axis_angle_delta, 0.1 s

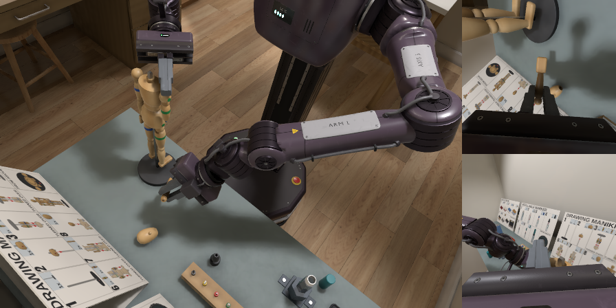R 547 -52 351, 70 68 -22, 70 -71 0, 0. L 622 18 112, 43 -51 -74, -11 79 -61, 14. Base. Camera 886 287 827, -52 -26 -81, -60 79 13

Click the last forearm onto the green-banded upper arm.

right position: 0.0 0.0 0.0; rotation: -0.77 0.47 -0.43 0.1; gripper: 0.0
left position: -0.8 -0.8 1.5; rotation: -0.16 -0.67 -0.73 15.8; gripper: 0.0
base: 0.0 0.0 0.0
